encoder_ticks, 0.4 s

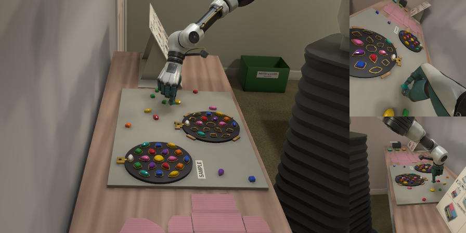R joints -27 70 90 99 -32 -47, 324 -522 858, 0 -1 -100, 90 44 0, 2, tips 15 34 125, 15 59 127, 6 44 68, -10 41 60, -22 40 55. Torso joints 452. Base. Camera 1304 328 1510, -67 -57 -49, -67 74 6
1742,2845,3068,3176,1680,1513,2,15,34,125,15,59,127,6,44,68,-10,41,60,-22,40,55,452,0,0,2048

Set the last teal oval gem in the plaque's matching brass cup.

1811,2796,3097,3229,1413,1166,0,16,43,123,17,49,125,6,44,67,-10,41,60,-21,40,55,451,0,0,2048
